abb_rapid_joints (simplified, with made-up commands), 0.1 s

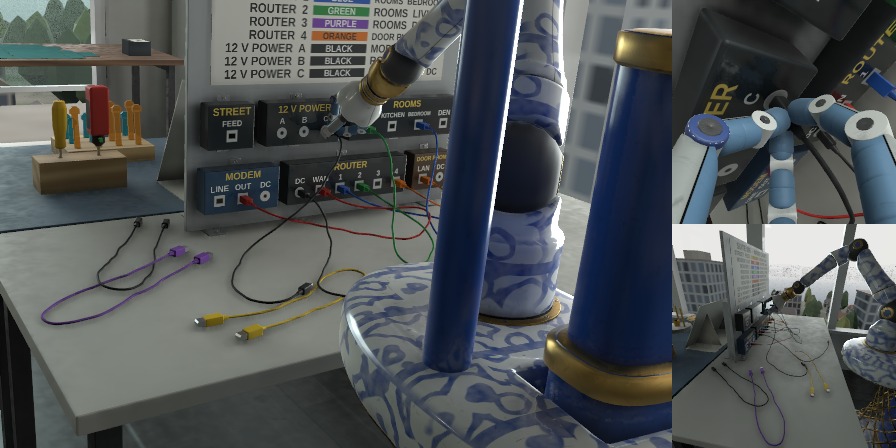R joints 41 37 38 104 4 -4 147, 706 -63 1009, 78 13 -61, -60 -11 -79, 3, tips 0 -4 143, 11 5 145, -12 4 145. Torso joints 539. Base. Camera -651 584 1315, 85 -42 -32, -42 -90 7
MoveAbsJ [40.8,37.4,38.3,103.9,3.7,-3.5,147.2], v10, fine, tool0;
g_MoveTo 3.1;
Set_thumb [0.0,-3.8,142.8];
Set_index [11.5,5.1,145.3];
Set_middle [-11.6,4.4,145.4];
Set_torso [539.5];
Set_base [0.0,0.0,0.0];

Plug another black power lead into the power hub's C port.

MoveAbsJ [41.6,37.4,39.0,104.5,3.6,-3.9,147.0], v40, fine, tool0;
g_MoveTo 2.5;
Set_thumb [0.0,-4.2,141.7];
Set_index [11.5,6.2,145.3];
Set_middle [-12.1,5.4,145.4];
Set_base [0.3,0.0,0.0];
